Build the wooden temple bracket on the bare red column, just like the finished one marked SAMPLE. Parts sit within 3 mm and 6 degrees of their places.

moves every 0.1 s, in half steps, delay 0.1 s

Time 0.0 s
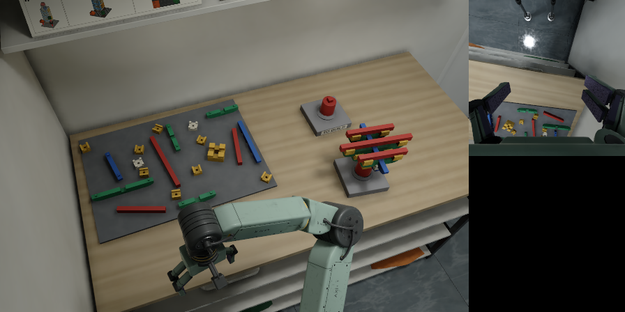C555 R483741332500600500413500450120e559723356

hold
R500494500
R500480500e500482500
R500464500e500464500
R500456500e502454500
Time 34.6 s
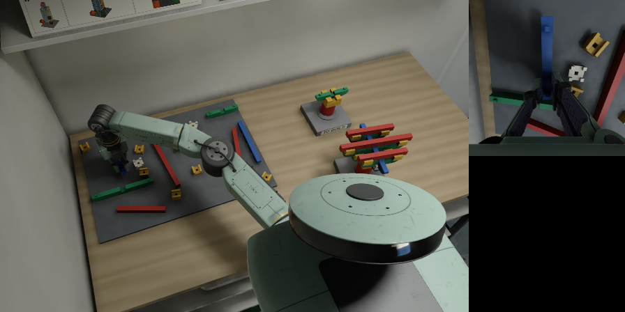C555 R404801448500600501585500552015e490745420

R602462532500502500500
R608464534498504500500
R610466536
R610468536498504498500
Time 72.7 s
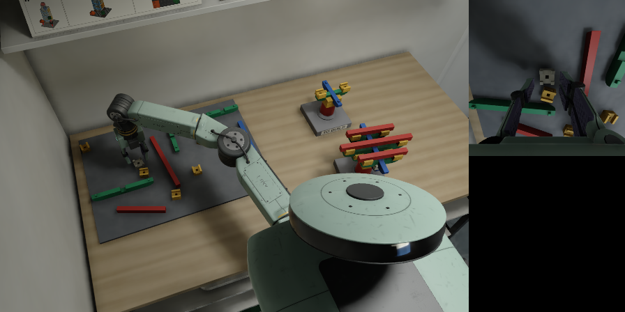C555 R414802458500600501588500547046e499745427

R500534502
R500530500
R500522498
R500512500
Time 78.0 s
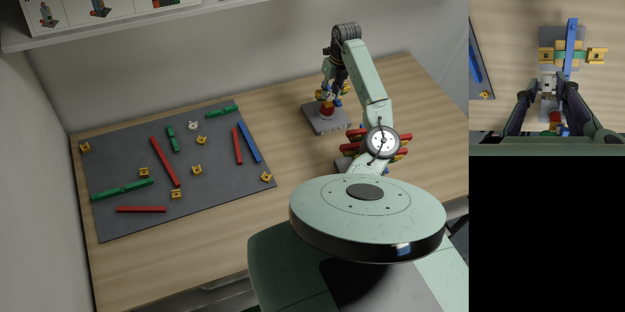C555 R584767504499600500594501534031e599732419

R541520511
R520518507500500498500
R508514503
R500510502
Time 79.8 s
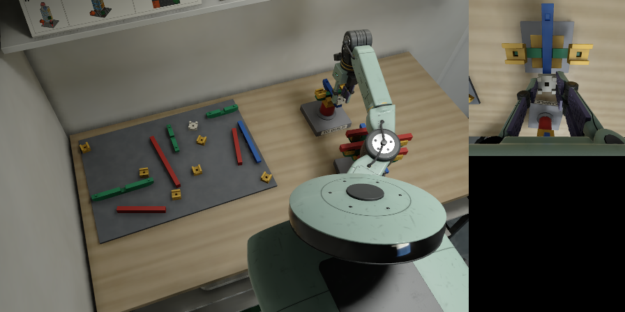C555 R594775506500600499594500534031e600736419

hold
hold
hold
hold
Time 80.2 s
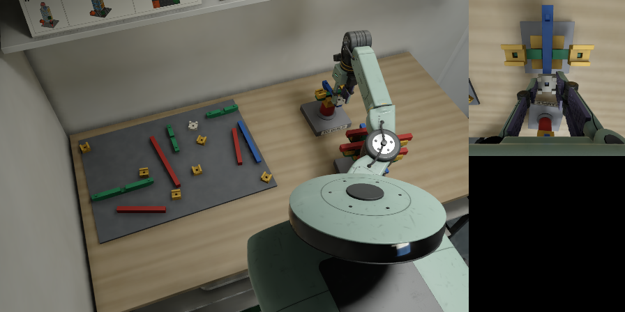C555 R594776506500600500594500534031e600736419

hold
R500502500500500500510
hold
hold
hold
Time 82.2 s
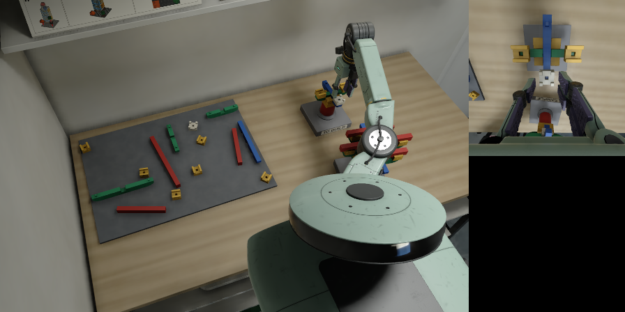C555 R594768507500600500594500534041e598732420

B500472499
B500468499
B499467499
B500471499
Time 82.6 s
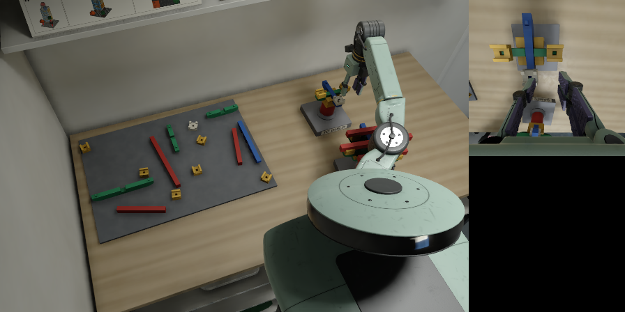C555 R602768509500600500594500534042e607732423

B500479500
hold
hold
hold
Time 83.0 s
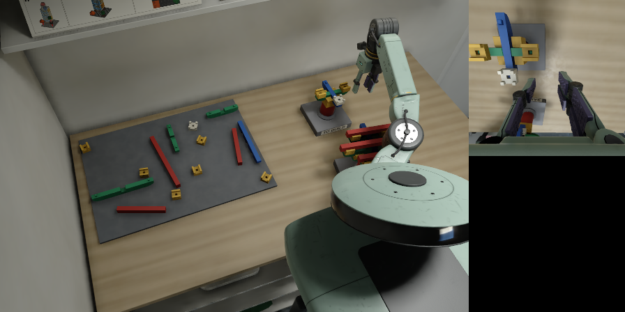C555 R613768513500600500594501533042e616732426

hold
R502502500
hold
hold
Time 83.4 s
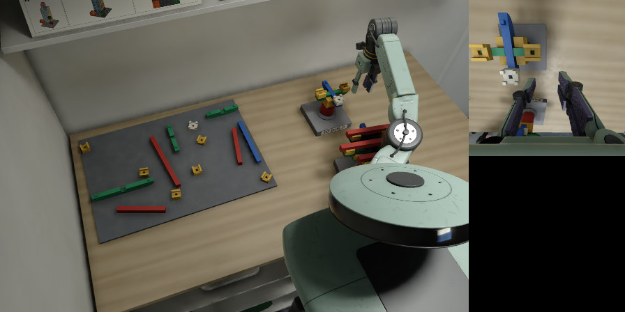C555 R612768512500600500594500533042e615732426

hold
R496488500500500500505
R488476499
R470470498500502500500
R450478498502504500500
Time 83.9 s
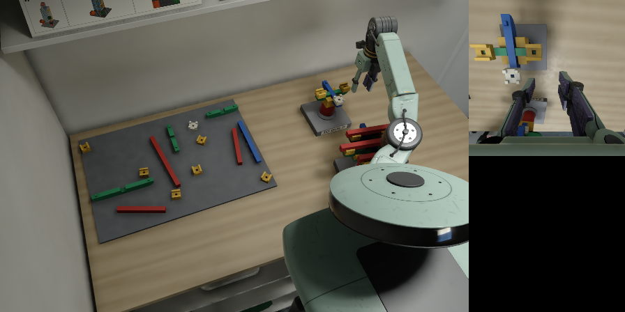C555 R611766512500600500594500533046e615731426

R426488497502504500500
R410496494502506500500
R396504495502506502500
R392510494502506502500
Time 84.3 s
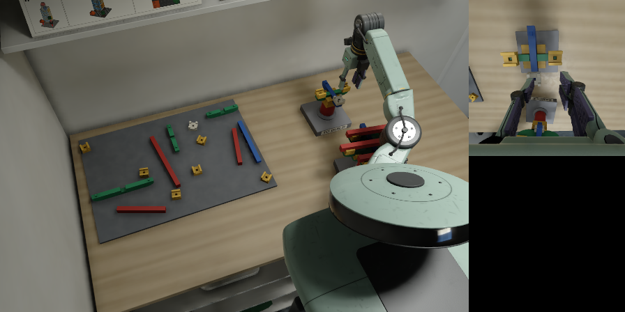C555 R597763511500600501595500530047e613729426

R390514494502508502500
R386516494502508500500
R388518492502508500500
R390520492502508502500
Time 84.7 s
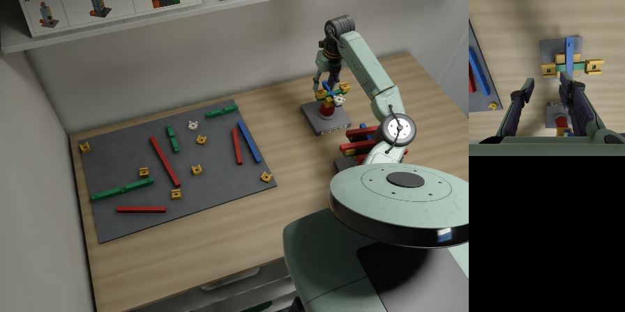C555 R575765510500600503597500525046e610730429

R390522494502508502500
R390524494502508502500
R388526494504510502500
R390526492504510500500
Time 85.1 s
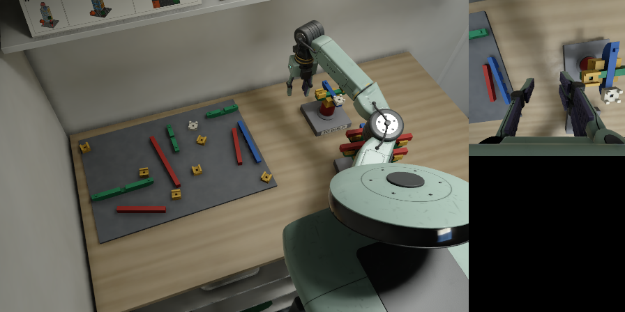C555 R552770509499600504598500520046e602730433

R390526494504508500500
R390526494502508500500
R394528494502508502500
R394528494504508502500
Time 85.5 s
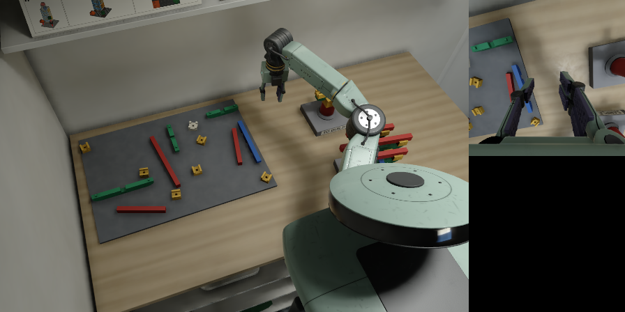C555 R529775507500600506599499513047e590732439

R390530492504510500500
R392530494504510500500
R392530494504508500500
R392532494504508502500
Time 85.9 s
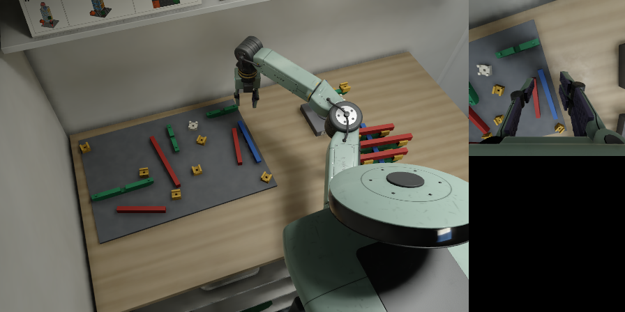C555 R507781505500600508600499506047e576734443

R392532492504508502500
R396534495504508500500
R396534495504506500500
R400534493502506500500
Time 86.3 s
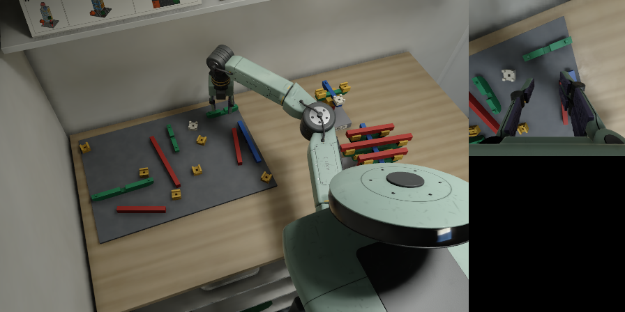C555 R485788504500599510600500500047e557738444

R412534494502506500500
R426530497504504500500
R440528498
R458526499502502500500
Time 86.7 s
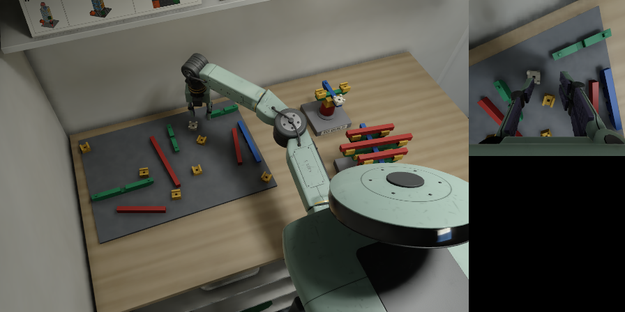C555 R467795503501599511600499497047e538742442

R476524498
R490520499
R498512500
hold
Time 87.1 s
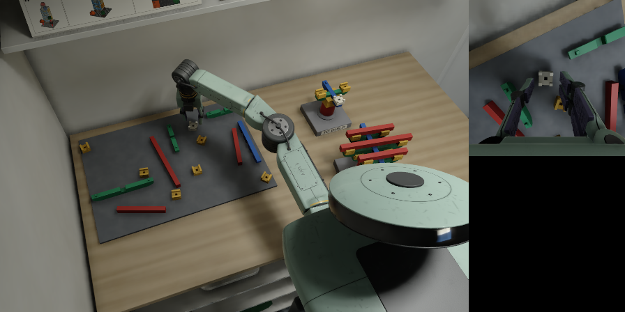C555 R461800502501599512600499496047e532745440

hold
R500500500
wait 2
R498514498500504502500
R498528496500506502500
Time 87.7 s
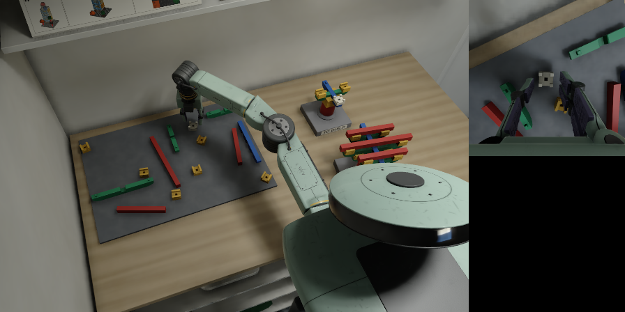C555 R461801502501599512600500496047e532746440

R498536498
R498536500
R500530500
R502522500
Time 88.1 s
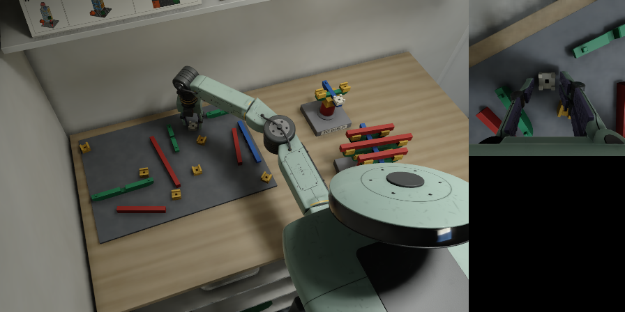C555 R460806502500599512600500493047e533749441

R502512500
hold
hold
R500500500500500500460
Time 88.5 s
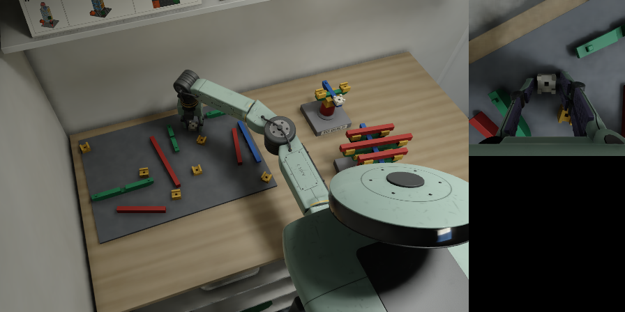C555 R460810502500599512600500493047e534750441

R500500500500500500460
R500500500500500500460
R500500500500500500460
hold
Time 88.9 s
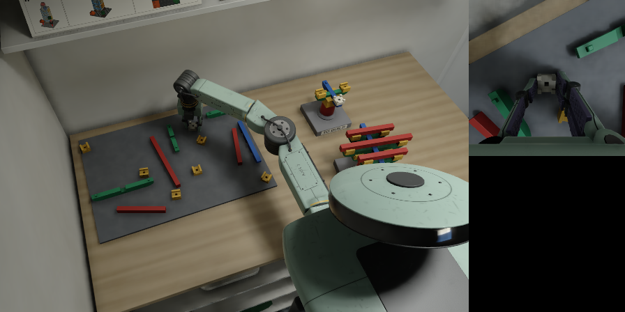C555 R460810502500599512600500493032e534750441

hold
hold
hold
hold
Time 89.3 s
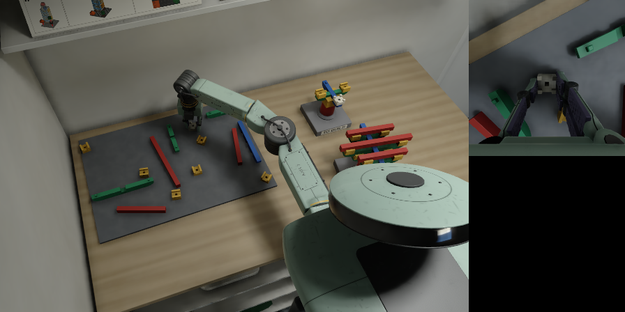C555 R460810502500599512600500493031e534750441

hold
R504486502
R512472503
R532462506500498500500
